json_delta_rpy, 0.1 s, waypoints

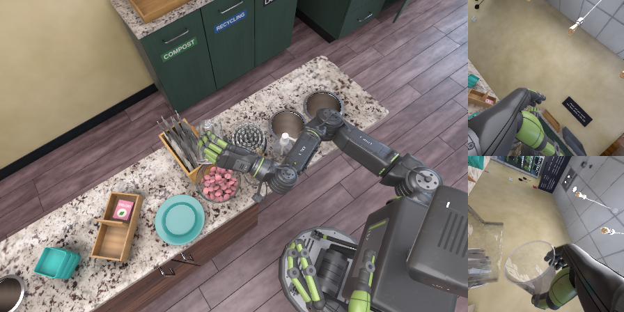R 609 -49 334, 86 -48 -17, 48 67 56, 67, tips 15 6 125, 21 90 126, 4 86 125, -12 84 122, -27 86 109. L 251 122 546, 37 -93 -2, -92 -36 -17, 96, tips 15 12 123, 21 -106 124, 4 -106 125, -13 -107 122, -28 -104 102. Camera 346 217 1019, 25 -33 -91, -88 -47 -7

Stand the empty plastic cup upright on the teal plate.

{"right": {"position": {"x": -1.0, "y": 3.5, "z": 0.4}, "rotation": {"roll": -3.2, "pitch": -1.7, "yaw": 0.0}, "grip": 0.56, "thumb": {"thumb_x": -0.3, "thumb_y": 10.2, "thumb_z": 0.0}, "index": {"index_x": 0.0, "index_y": -6.4, "index_z": 0.2}, "middle": {"middle_x": 0.2, "middle_y": -3.4, "middle_z": -0.8}, "ring": {"ring_x": 0.0, "ring_y": 0.2, "ring_z": 0.0}, "little": {"little_x": -0.1, "little_y": -0.4, "little_z": -0.3}}, "left": {"position": {"x": 0.1, "y": 0.0, "z": 0.0}, "rotation": {"roll": 0.1, "pitch": -0.1, "yaw": 0.0}}}
